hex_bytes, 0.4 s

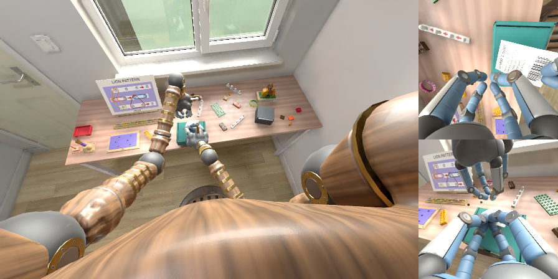R -117 799 454, -42 42 81, 66 75 -5, 1, tips 0 -11 178, 13 -1 177, 2 10 178, -9 0 178. L -162 812 570, 0 100 0, 77 0 -64, 15, tips 0 17 179, 17 0 179, 0 -17 179, -18 0 179. Base. Camera 1711, 0 90 43, 100 0 0

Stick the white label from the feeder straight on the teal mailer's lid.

75A86F7F18EC733826FF88008008008008008008008008008018007F380C8128097FC801839EBE800800800800800800800800800800800800800800800
